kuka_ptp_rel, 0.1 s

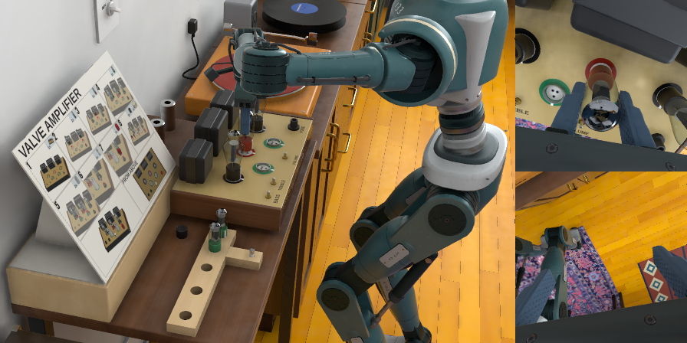R joints 50 117 -33 131 -64 93 -157, 243 -409 1073, 0 0 -100, 0 -100 0, 110. L joints 101 48 -111 114 91 -75 82, 410 197 906, 0 0 -100, 31 -95 0, 36. Torso joints 382. Base. Camera -240 1680 1848, 32 -77 -55, -91 -41 4

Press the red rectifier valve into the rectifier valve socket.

R: PTP_REL {A1 -0.03, A2 -0.03, A3 0.05, A4 -0.01, A5 0.00, A6 0.03, A7 0.03}
L: PTP_REL {A1 -0.23, A2 -0.05, A3 -0.08, A4 -0.07, A5 -0.22, A6 0.18, A7 0.03}
L: GRIP(0.4)
